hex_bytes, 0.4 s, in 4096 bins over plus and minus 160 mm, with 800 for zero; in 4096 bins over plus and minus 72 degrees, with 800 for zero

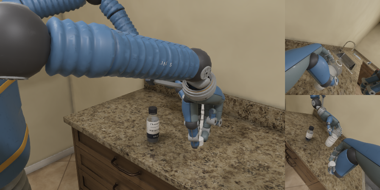R 169 463 804, 2 100 0, 46 -1 89, 23, tips 26 50 198, 43 98 200, 11 100 199, -19 68 90. L 231 448 1063, 25 41 -88, -96 0 -27, 70, tips 25 -26 198, 41 -121 200, 11 -123 200, -19 -68 91. Camera 649, -1 37 93, 100 2 0

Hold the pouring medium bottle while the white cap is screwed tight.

A0D6A45017FA808638F1880080080080080080080080080080080080098CA578AA7E37F7810A44800800800800800800800800800800800800
